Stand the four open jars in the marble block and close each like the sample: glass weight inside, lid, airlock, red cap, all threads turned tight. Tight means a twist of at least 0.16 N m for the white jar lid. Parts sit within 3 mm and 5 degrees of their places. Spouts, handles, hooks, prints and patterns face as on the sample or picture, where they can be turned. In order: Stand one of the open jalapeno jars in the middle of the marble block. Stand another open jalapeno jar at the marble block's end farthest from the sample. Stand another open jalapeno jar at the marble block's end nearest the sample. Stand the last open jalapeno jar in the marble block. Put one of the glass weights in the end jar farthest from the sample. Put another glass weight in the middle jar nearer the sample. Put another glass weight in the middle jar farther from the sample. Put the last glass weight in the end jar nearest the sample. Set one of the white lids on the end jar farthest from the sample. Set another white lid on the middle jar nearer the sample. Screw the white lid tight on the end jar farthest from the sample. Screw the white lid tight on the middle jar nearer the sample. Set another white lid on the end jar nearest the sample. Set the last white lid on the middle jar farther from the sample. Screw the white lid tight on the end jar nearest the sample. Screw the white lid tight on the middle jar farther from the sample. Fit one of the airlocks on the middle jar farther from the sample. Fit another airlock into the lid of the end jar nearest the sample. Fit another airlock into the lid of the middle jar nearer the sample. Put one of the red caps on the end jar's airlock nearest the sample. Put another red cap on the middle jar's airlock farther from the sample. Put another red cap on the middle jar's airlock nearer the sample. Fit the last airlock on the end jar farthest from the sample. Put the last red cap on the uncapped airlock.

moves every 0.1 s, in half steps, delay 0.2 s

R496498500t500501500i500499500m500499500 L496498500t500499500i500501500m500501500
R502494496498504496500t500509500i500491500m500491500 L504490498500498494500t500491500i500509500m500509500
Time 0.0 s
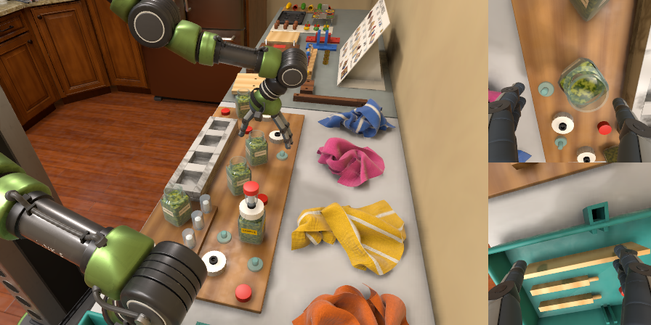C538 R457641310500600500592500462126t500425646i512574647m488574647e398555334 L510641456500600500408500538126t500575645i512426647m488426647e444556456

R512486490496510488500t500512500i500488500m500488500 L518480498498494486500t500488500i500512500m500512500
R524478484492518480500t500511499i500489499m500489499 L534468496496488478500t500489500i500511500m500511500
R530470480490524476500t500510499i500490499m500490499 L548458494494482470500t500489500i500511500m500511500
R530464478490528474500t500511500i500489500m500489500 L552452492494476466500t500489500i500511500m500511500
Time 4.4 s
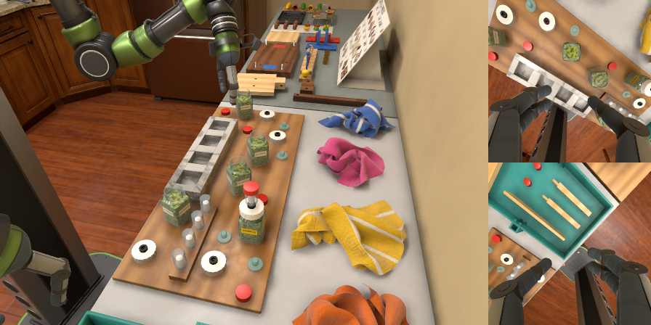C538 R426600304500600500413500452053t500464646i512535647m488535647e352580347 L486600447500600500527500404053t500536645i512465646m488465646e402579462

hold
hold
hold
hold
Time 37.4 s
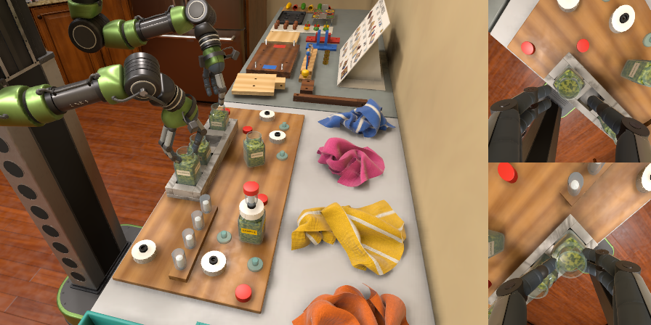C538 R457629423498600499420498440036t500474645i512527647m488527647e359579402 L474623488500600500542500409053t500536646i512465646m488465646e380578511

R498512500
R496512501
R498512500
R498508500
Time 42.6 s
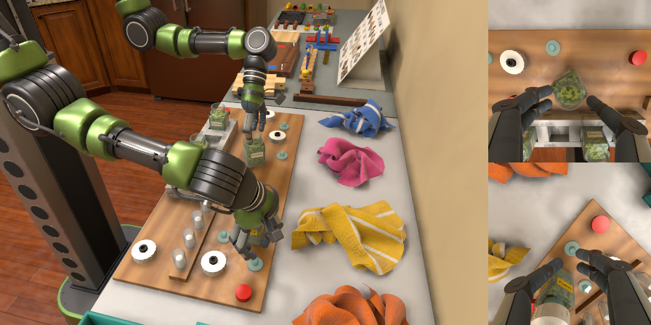C538 R501643359500600500414500449018t500482645i512517646m488517646e408569385 L501634450500600500466500406048t500533646i512468647m488468646e426574498

Lt500495500i500505500m500505500
Lt500500499i500505500m500505500
Lt500497499i500502500m500502500
Lt500490497i500506498m500506498
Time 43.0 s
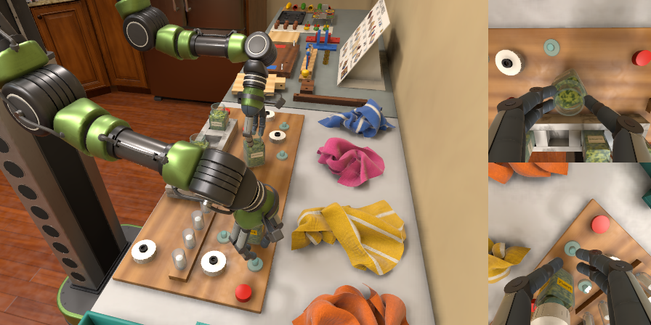C538 R501643359500600500414501449018t500482645i512517646m488517646e408569385 L501636450501600500466500406038t500529646i512473647m488473647e426574498

Lt500484495i500510497m500510497
Lt500483495i500510497m500511497
L498486502500498500500i500511497
L495468505500496500500t500485496
L485446509500488500500
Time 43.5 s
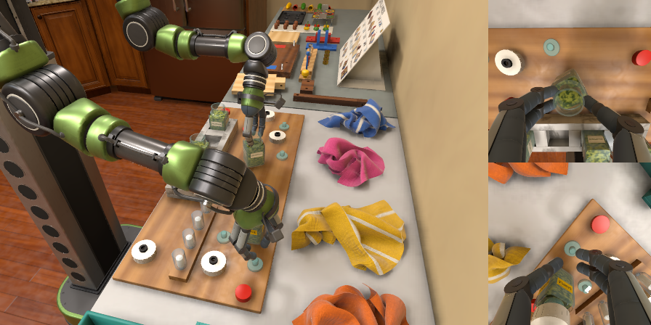C538 R501643359500600500414500449018t500482645i512517646m488517646e408569385 L501636450501600500466500406036t500527645i512474646m488474646e426574498

L471432516500476500500
L457432521500464500500
L448446527500456500500
L444464527500452500500
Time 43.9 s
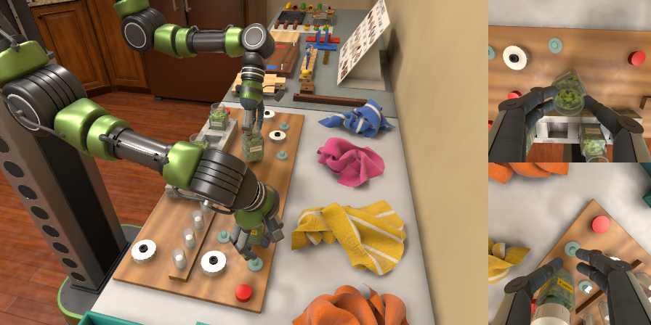C538 R501643359500600500414500449018t500482645i512517646m488517646e408569385 L499628451501600500474500404036t500527645i512474646m488474646e421576500

L443482530500450500500
L443490530500450500500
L443494530500450500500
L442494528500450500500
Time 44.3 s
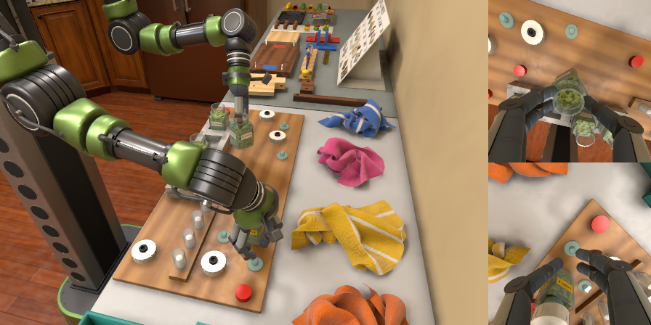C538 R501643359500600500414501449018t500482645i512517646m488517646e408569385 L491623455501600500497500400036t500527645i512474646m488474646e411578504

L442496528500450500500
L442496528500450500500
L443498530500450500500
L443500530500450500500
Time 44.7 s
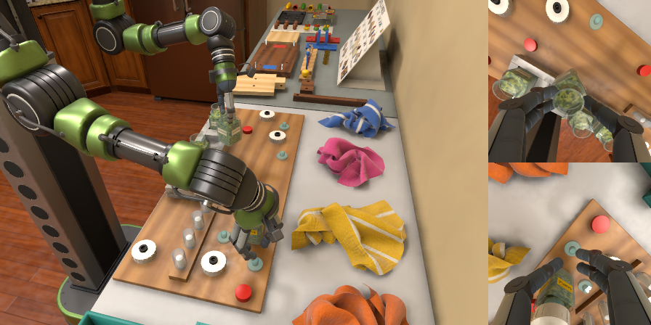C538 R501643359500600500414500449018t500482645i512517646m488517646e408569385 L481622460500600500529500404036t500527645i512474646m488474646e395580510

L445502529500450500500
L450506526500456500500
L461512520500466500500
L474512513500478500500
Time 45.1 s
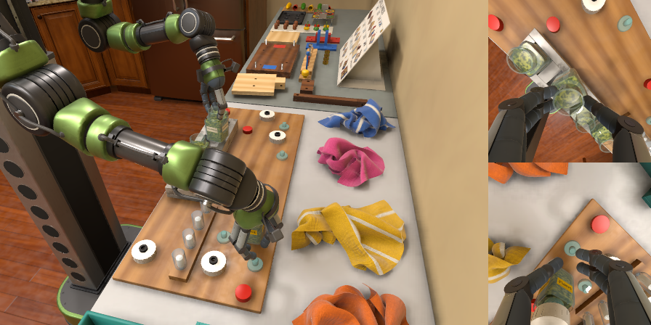C538 R501643359500600500414500449018t500482645i512517646m488517646e408569385 L473622464500600500551500414036t500527645i512474646m488473646e386579514

L487508507
hold
hold
hold
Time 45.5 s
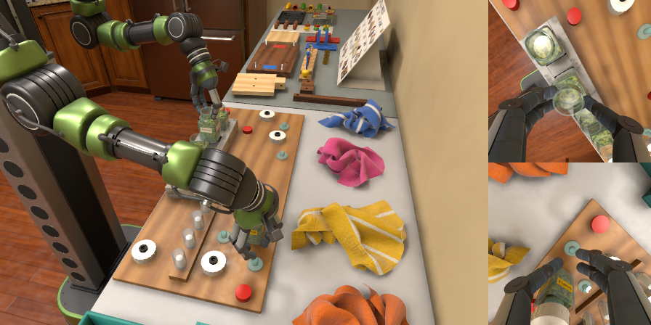C538 R501643359500600500414500449018t500482645i512517646m488517646e408568385 L468624467500600500564500423036t500527645i512474646m488473646e379578517

hold
hold
hold
L498500500
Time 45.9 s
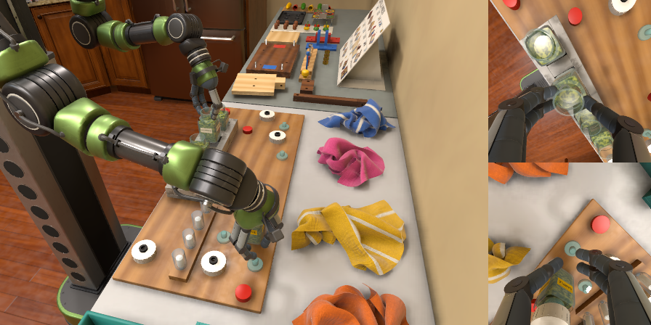C538 R501643359500600500414500449018t500482645i512517646m488517646e408569385 L468625467500600500565500424036t500527645i512474646m488473646e379578518

L498504498502500502500
L498508498
L498510498
L496512501
L496512501
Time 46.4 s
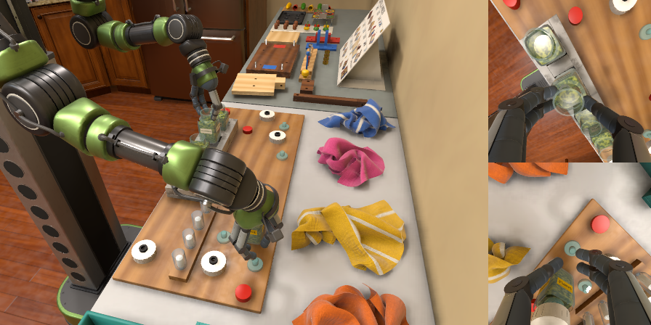C538 R501643359500600500414500449018t500482645i512517646m488517646e408569385 L468625467499600501565501424036t500527645i512474646m488473646e380578517

L496514501
L498512500t500486497m500512497
L498512500
L498512500
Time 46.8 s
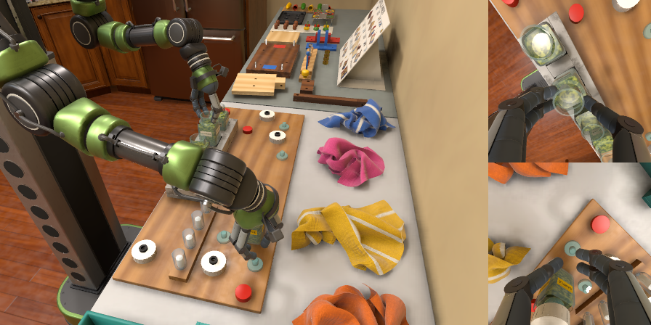C538 R501643359500600500414500449018t500482645i512517646m488517646e408569385 L468628467499600501565502424036t500527645i512474646m488473646e380578518

L498514500
L498514500
L498512500
L498512502
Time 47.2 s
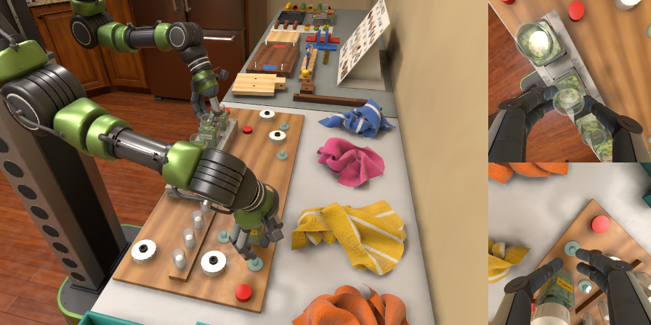C538 R501643359500600500414500449018t500482645i512517646m488517646e408569385 L468630466499600501565502424036t500527645i512474646m488474646e380578518

hold
hold
hold
L498500500t500490498i500508498m500509498
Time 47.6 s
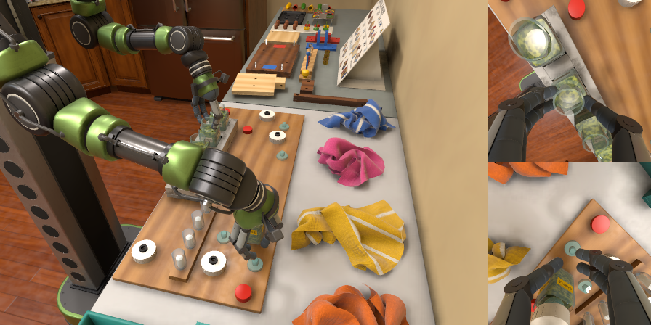C538 R501643359500600500414500449018t500482645i512517646m488517646e408569385 L468633466499600501565502424036t500527645i512474646m488474646e380578518

Lt500497499i500502499m500503499
Lt500501500i500499500m500499500
L498496500t500502500i500498500m500498500
L498480500t500504500i500497500m500497500
L500460500t500505500i500496500m500496500
L505432503t500508500i500493500m500493500
L512414508t500495500i500504500m500505500
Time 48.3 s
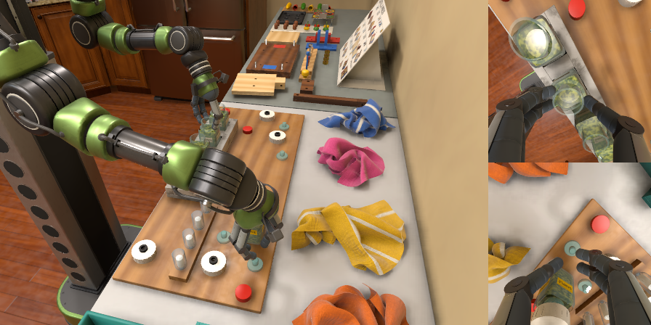C538 R501643359500600500414500449018t500482645i512517646m488517646e408568385 L468632467499600501565502424041t500529645i512471646m488471647e379578518

L530418517500498500500t500488500i500512500m500512500
L548438525i500512500
L574476536500496500500t500496500i500504500m500504500
L592508545500496500500t500495499i500503499m500504499
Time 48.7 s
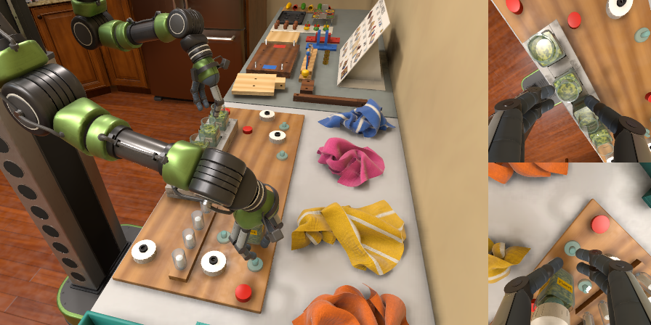C538 R501643359500600500414501449018t500482645i512517646m488517646e408568385 L470620467499600501565501424038t500528646i512472647m488472647e382578516

L606536550500494500500t500497500i500503500m500503500
L611550554t500497499i500503499m500503499
L612556553500494498500t500492497i500507498m500507498
L611558556t500499500i500501500m500501500
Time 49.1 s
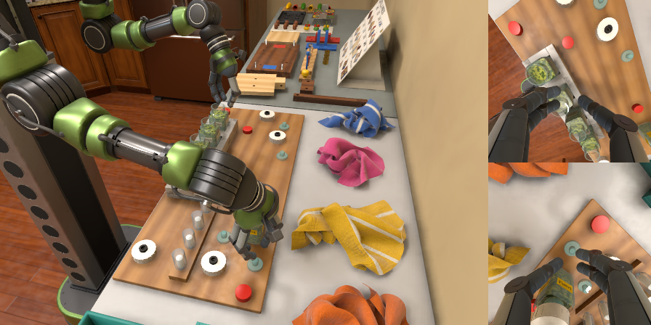C538 R501643359500600500414501449018t500482645i512517646m488517646e408568385 L484619474499600501566501425024t500520645i512479646m488480646e391580511

L611558554500494498500t500496499i500503500m500503500
L611558554t500503502i500499501m500499501
L610556552500494498500t500498500i500502500m500502500
L606554550t500503501i500498501m500499501
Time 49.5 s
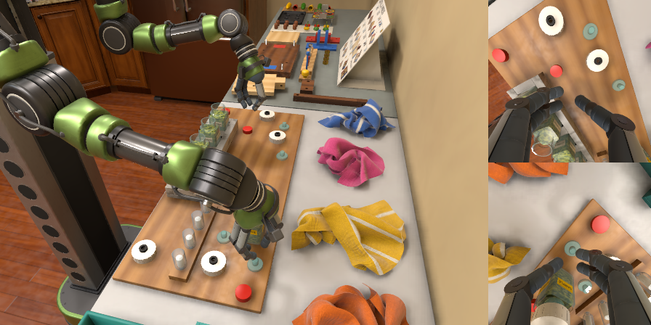C538 R501643359500600500414501449018t500482645i512517646m488517646e408569385 L502629482499600500568501427016t500517644i512483646m488483646e405579508

L592548545499496496500t500502501i500499501
L577540538
L557528530500498498500
L539518521
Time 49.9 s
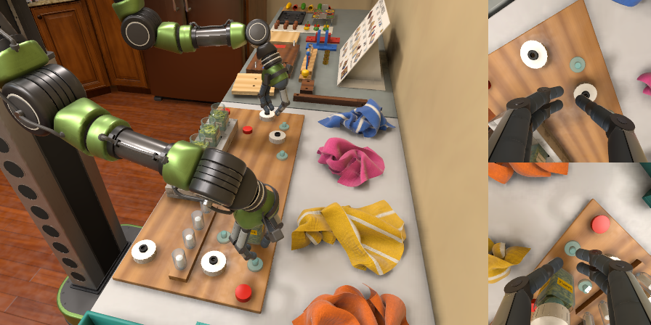C538 R501643359500600500414500449018t500482645i512517646m488517646e408569385 L520638490499600500570501429018t500518645i512482646m488483646e422576508

hold
hold
hold
hold
